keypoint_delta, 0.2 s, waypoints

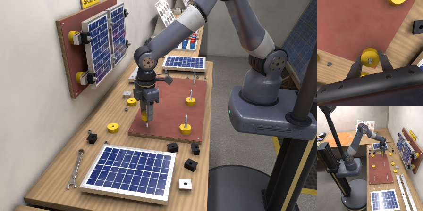R -42 528 807, 0 100 0, 48 0 -88, 43. Base. Camera 604, 0 52 86, 100 -1 0

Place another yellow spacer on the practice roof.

R500540500503500493497500507 B500500500
